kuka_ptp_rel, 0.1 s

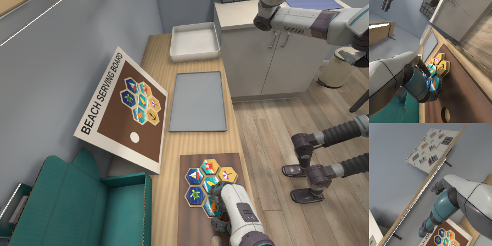R joints 105 56 -22 133 -144 77 -47, 680 -237 489, 74 67 3, 66 -74 11, 119, tips 21 -14 152, 30 130 154, 6 130 155. L joints 138 76 -101 100 135 -51 -87, 746 362 54, 46 -18 -87, 0 98 -20, 34, tips 22 -20 153, 22 -95 155, 9 -56 79. Torso joints 294. Camera 771 471 571, 10 -61 -78, -99 -2 -11

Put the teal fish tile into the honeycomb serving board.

R: PTP_REL {A1 -0.14, A2 0.08, A3 0.07, A4 0.13, A5 -0.01, A6 -0.02, A7 0.08}
L: PTP_REL {A1 2.64, A2 0.26, A3 0.85, A4 0.02, A5 -1.11, A6 -2.87, A7 2.72}
L: GRIP(39.3)
L: SET_thumb({thumb_x -0.6, thumb_y -1.3, thumb_z 0.0})
L: SET_index({index_x -0.5, index_y 1.8, index_z 0.0})
L: SET_middle({middle_x 0.0, middle_y 0.7, middle_z 1.9})
SET_torso({t1 0.9})
